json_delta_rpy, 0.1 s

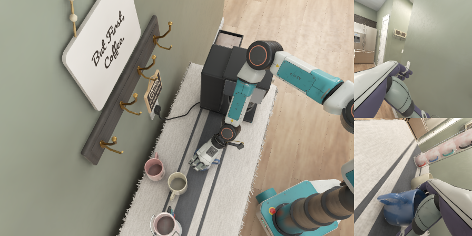R 398 -405 61, 21 -32 -93, 84 55 0, 93, tips 15 -11 121, 21 102 120, 4 100 123, -12 99 120, -28 100 99. L 513 -1 591, 52 -67 -53, -85 -47 -23, 93, tips 15 10 122, 21 -103 119, 4 -105 123, -13 -106 119, -28 -101 98. Camera 598 -84 1292, -13 -41 -90, -91 42 -5

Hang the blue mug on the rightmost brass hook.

{"right": {"grip": 0.98, "index": {"index_x": 0.0, "index_y": 3.7, "index_z": -0.8}, "middle": {"middle_x": 0.0, "middle_y": -1.7, "middle_z": 0.1}, "ring": {"ring_x": 0.0, "ring_y": -1.9, "ring_z": -0.1}, "little": {"little_x": 0.0, "little_y": -1.5, "little_z": 0.9}}}
